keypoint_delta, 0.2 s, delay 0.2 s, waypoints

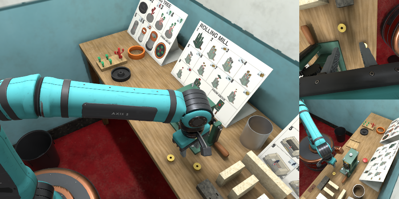R 133 676 398, 8 100 4, -83 9 -54, 46. Camera 800, 0 73 68, 100 0 0

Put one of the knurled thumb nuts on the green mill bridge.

R550575495465507505492495475
